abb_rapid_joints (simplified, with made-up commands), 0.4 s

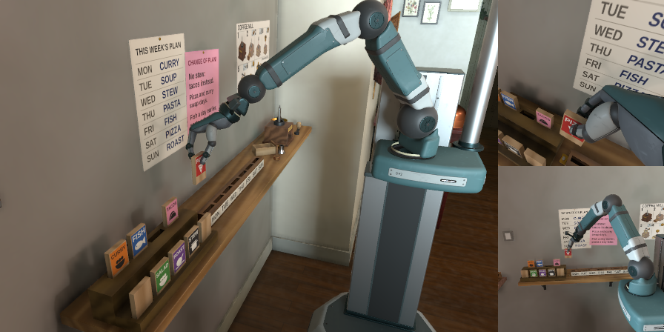R joints 59 28 96 11 40, 431 -545 222, 45 1 -89, 1 -100 0, 8, tips 15 35 124, 21 58 125, 4 58 126. Torso joints 669. Base. Camera 1277 -77 607, -86 -33 -39, -36 93 0
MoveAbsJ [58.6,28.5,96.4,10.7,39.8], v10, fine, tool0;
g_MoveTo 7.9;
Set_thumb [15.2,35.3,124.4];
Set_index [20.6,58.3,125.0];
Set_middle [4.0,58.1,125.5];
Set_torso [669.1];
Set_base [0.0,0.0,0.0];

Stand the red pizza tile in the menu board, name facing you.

MoveAbsJ [58.4,28.7,96.2,10.8,39.9], v150, fine, tool0;
g_MoveTo 0.0;
Set_thumb [16.2,43.3,122.0];
Set_index [21.3,53.9,123.5];
Set_middle [4.1,55.9,124.1];
Set_base [-50.8,0.0,0.0];
